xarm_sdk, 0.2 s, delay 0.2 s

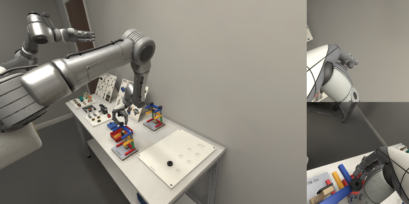R 551 -20 172, 1 -1 -100, -30 95 -2, 37, tips 14 24 134, 25 77 135, 7 77 135, -11 43 71. L 582 134 694, 66 -74 -11, -74 -67 12, 104, tips 9 10 133, 25 -112 135, 7 -113 135, -11 -113 131. Base. Camera 8 -705 684, 72 55 -42, 57 -81 -9
right.set_servo_cartesian([551.5, -20.0, 171.6, -179.1, 0.6, -162.4])
right.set_gripper_position(305)
right.move_thumb(14.2, 23.9, 133.9)
right.move_index(25.2, 77.1, 135.1)
right.move_middle(6.6, 77.5, 135.3)
right.move_ring(-10.8, 43.2, 71.1)
left.set_servo_cartesian([582.1, 133.8, 693.8, 132.1, -80.9, -0.2])
left.set_gripper_position(850)
left.move_thumb(8.8, 9.9, 133.1)
left.move_index(24.9, -112.5, 134.8)
left.move_middle(6.5, -112.5, 135.3)
left.move_ring(-11.4, -113.3, 131.3)
base.move(0.0, 0.0, 0.0)

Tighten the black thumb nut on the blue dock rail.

right.set_servo_cartesian([552.0, -18.6, 170.7, -179.7, 0.2, -113.3])
right.set_gripper_position(308)
right.move_thumb(14.2, 23.2, 133.9)
right.move_index(25.2, 77.1, 135.2)
right.move_middle(6.6, 76.7, 135.3)
right.move_ring(-11.3, 43.6, 70.6)
left.set_servo_cartesian([582.3, 133.6, 693.7, 131.9, -80.9, -0.1])
